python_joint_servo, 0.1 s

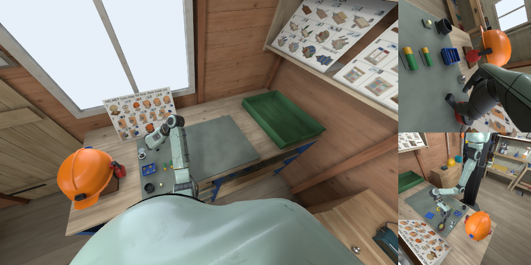R joints 26 21 97 49 -107 -110, 620 -88 78, 50 4 -87, -7 100 0, 18, tips 20 30 148, 20 83 150, 8 53 90, -13 48 80. Torso joints 586. Base. Head -36 52. Camera 91 -45 780, 50 -36 -78, -59 -81 0
arm.servo_j([0.449, 0.374, 1.698, 0.852, -1.868, -1.918])
arm.gripper.move(0.018)
arm.move_thumb(0.020, 0.030, 0.148)
arm.move_index(0.020, 0.083, 0.150)
arm.move_middle(0.008, 0.053, 0.090)
arm.move_ring(-0.013, 0.048, 0.080)
torso.move(0.586)
base.move(0.000, 0.000, 0.000)
head.move(-0.626, 0.902)

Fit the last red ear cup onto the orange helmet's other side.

arm.servo_j([0.449, 0.374, 1.685, 0.850, -1.868, -1.937])
arm.move_middle(0.008, 0.052, 0.089)
head.move(-0.623, 0.902)
